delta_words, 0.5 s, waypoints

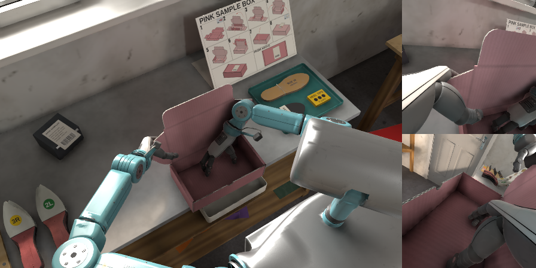R 64 1134 641, 7 97 -23, -89 -4 -45, 89, tips 17 -8 123, 21 101 126, 4 91 124. L -98 996 621, 73 64 26, 51 -25 -82, 41, tips 16 -20 124, 21 -75 125, 4 -75 125. Base. Camera 1931, 0 82 57, 100 0 0

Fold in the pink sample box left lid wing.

R right 1 down 9 near 1 tipaway 0 close 3t498506501i500499500m500506501 L right 17 down 7 away 12 tipnear 1 cw 1 close 6t499495500i500506500m500505500
